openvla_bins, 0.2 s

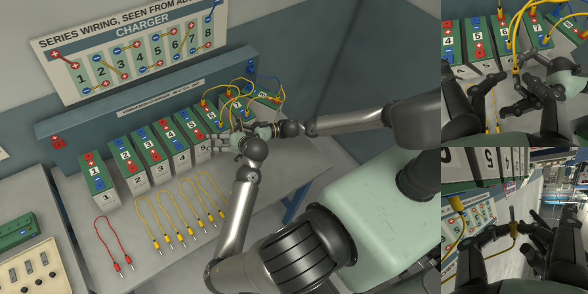R 44 -37 1193, -98 16 -14, 21 81 -55, 9, tips 0 -15 128, 23 87 141, 0 11 130, -23 77 145. L 53 -38 1153, -21 -21 96, 97 -19 17, 26, tips 0 22 145, 23 -103 129, 0 -21 147, -23 -103 129. Base. Camera 1918, 2 -57 -82

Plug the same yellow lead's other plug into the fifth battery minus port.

128 128 128 128 128 128 0 128 128 128 128 128 128 128 128 128 128 128 128 128 126 131 137 124 129 52 128 128 128 128 128 128 128 128 128 128 128 128 128 128 128
